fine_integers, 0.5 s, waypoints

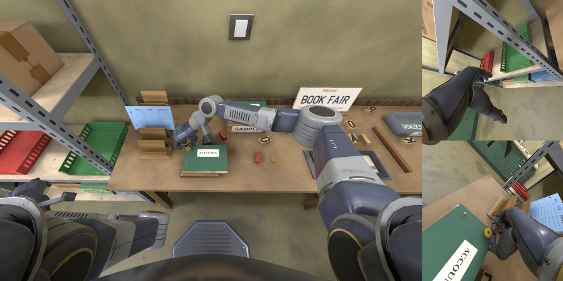R 455 109 54, 0 0 -100, -16 99 0, 1, tips 14 33 108, 21 54 109, 7 44 70, -9 39 63, -22 40 57. L 228 544 84, -7 34 -94, -85 -51 -13, 96, tips 15 12 123, 21 -106 124, 4 -106 125, -13 -107 122, -28 -104 102. Base. Head 0 56. Camera 106 1 627, 56 0 -83, 0 -100 0
45476,10870,5402,2511,-31280,12,98,1354,3309,10765,2060,5437,10874,666,4376,7000,-936,3948,6291,-2164,3951,5656,22802,54367,8424,-24988,13764,3256,9600,1508,1198,12309,2108,-10566,12424,399,-10619,12530,-1252,-10690,12154,-2812,-10438,10222,0,0,0,13,9773

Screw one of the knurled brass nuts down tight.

45065,10905,5390,2545,-31246,4,1190,2069,2497,10799,1793,6236,10964,664,4374,7008,-942,3949,6295,-2149,3949,5666,22721,54359,8457,-24982,13755,3250,9600,1508,1198,12309,2108,-10564,12424,399,-10618,12530,-1252,-10691,12154,-2812,-10437,10222,-15,-1,1,12,9769
